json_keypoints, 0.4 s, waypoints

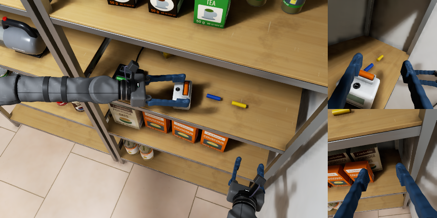R 668 -301 778, 84 21 -50, 23 -97 0, 57. L 705 -16 959, 61 -77 -17, -77 -63 8, 82. Camera 280 -268 1722, 39 30 -87, 55 -83 -4
{"right": {"points": [566.4, -325.7, 837.1, 658.6, -263.5, 777.8, 676.8, -338.8, 777.6]}, "left": {"points": [631.7, 77.1, 979.7, 665.5, -47.8, 963.1, 744.6, 16.6, 955.1]}}

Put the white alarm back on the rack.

{"right": {"points": [566.4, -325.8, 837.1, 658.7, -263.6, 777.7, 676.8, -338.9, 777.5]}, "left": {"points": [569.5, 24.5, 967.3, 654.5, -74.4, 962.8, 696.2, 15.6, 937.4]}}
